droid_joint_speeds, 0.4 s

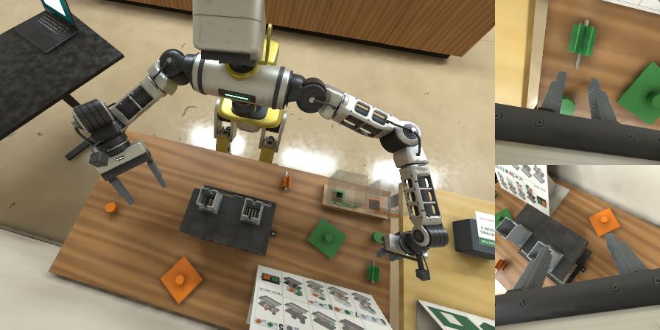R joints 65 39 -24 117 77 -99 14, 461 -144 378, 50 50 -71, 71 -70 0, 78. L joints 35 80 -40 67 89 -70 -19, 419 612 98, 24 -1 -97, -2 -100 0, 32. Torso joints 368. Base. Camera 548 152 933, -37 -10 -92, -26 97 -1

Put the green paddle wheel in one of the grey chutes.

[0.00, 0.00, 0.00, 0.00, 0.00, 0.00, 0.00, 0.29, -0.01, -0.27, -0.04, -0.29, -0.14, 0.15, -0.10, 0.71, 0.000, 0.000, 0.000, 0.000]
